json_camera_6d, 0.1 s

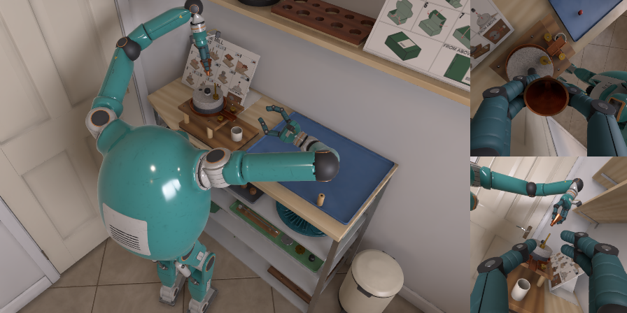R 119 -160 1423, -79 -58 20, 60 -80 0, 34, tips 0 -26 145, 12 25 147, -12 26 147. L -119 -380 1532, 17 81 56, 9 55 -83, 22, tips 0 20 145, 12 -19 146, -12 -19 146. Base. Camera 1198, 0 -69 -73
{"right": {"position": [0.119, -0.160, 1.423], "rotation": [-0.164, -0.119, -0.979, 0.595, -0.804, -0.002], "gripper": 0.034, "thumb": [0.000, -0.026, 0.145], "index": [0.012, 0.025, 0.147], "middle": [-0.012, 0.026, 0.147]}, "left": {"position": [-0.119, -0.380, 1.532], "rotation": [0.982, -0.188, -0.019, 0.090, 0.554, -0.828], "gripper": 0.022, "thumb": [0.000, 0.020, 0.145], "index": [0.012, -0.019, 0.146], "middle": [-0.012, -0.019, 0.146]}, "base": [0.000, 0.000, 0.000]}

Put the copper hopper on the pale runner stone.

{"right": {"position": [0.119, -0.160, 1.423], "rotation": [-0.164, -0.119, -0.979, 0.595, -0.804, -0.002], "gripper": 0.035, "thumb": [0.000, -0.027, 0.145], "index": [0.012, 0.025, 0.147], "middle": [-0.012, 0.026, 0.147]}, "left": {"position": [-0.144, -0.375, 1.578], "rotation": [0.998, -0.065, -0.005, 0.040, 0.678, -0.734], "gripper": 0.008, "thumb": [0.000, 0.012, 0.142], "index": [0.012, -0.013, 0.144], "middle": [-0.012, -0.012, 0.144]}, "base": [0.000, 0.000, 0.000]}
